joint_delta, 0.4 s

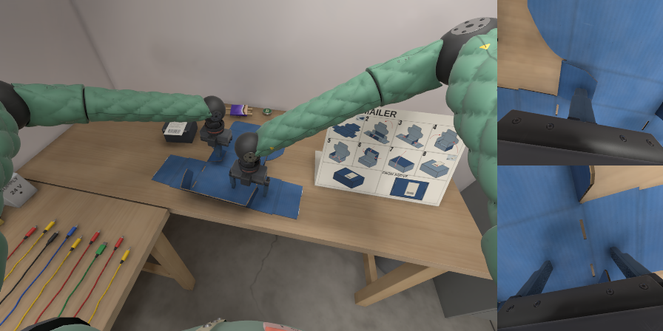R joints 97 21 -124 115 -98 58 -69, 596 17 15, 0 0 -100, -28 -96 0, 109. L joints 85 39 -105 103 81 -73 49, 752 146 36, 0 1 -100, -28 -96 -1, 0. Torso joints 760. Base. Head 2 48. Camera 139 4 657, 66 2 -75, 3 -100 0

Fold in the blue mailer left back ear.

R489497494492491494500501 L518500490502514503264556 T498 B500500500 E501500
